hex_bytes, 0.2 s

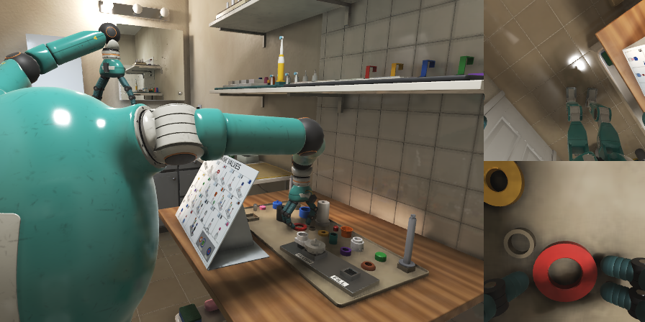R 212 443 1026, 1 100 -1, -90 0 -43, 56, tips 0 -37 139, 12 36 138, -12 36 138. L -467 22 1142, 0 100 0, 98 0 -18, 126, tips 0 75 145, 12 -74 147, -12 -74 147. Base. Camera 463, 0 21 98, 100 -1 0

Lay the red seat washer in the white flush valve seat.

8017FD8748008008009AF80085C7FE8007C08008007C0800800800800800800800000800800800800800800800800800800800800
